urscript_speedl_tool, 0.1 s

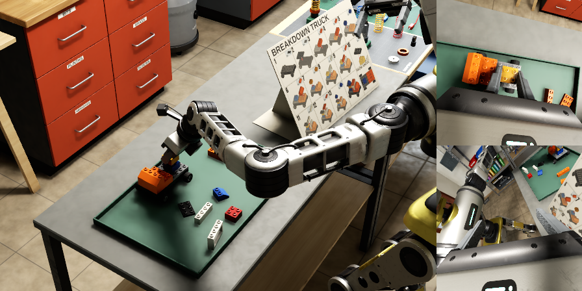R 411 819 1508, -38 48 -79, -71 40 58, 110. L -133 1061 1293, -42 85 31, 60 0 80, 31. Base. Camera 1989, -1 62 78, 100 1 0

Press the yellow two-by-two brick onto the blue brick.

speedl(in_tool([0.000, 0.000, 0.000, 0.00, 0.00, 0.00]), a=5) # right
rq_move(0) # right
speedl(in_tool([-0.006, 0.001, 0.009, 0.05, 0.03, -0.02]), a=5) # left
rq_move(214) # left
set_base([0.000, 0.000, 0.00])
